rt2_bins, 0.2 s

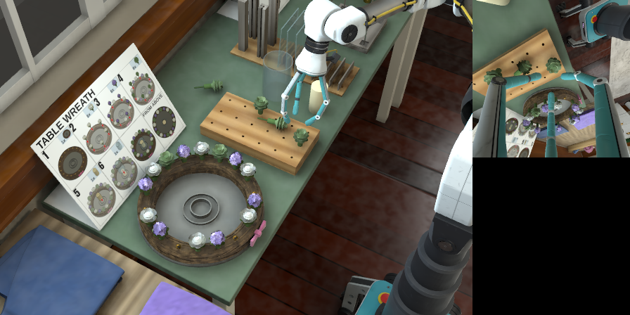R 488 -137 923, -1 36 -93, -57 77 30, 49, tips 0 -31 199, 26 16 199, -27 15 200. Base. Camera -1 936 2229, 33 -52 -78, -85 -53 -1

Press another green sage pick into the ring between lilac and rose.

0 122 126 119 130 130 129 184 128 128 128 128 128 128 128 128 128 128 128 128
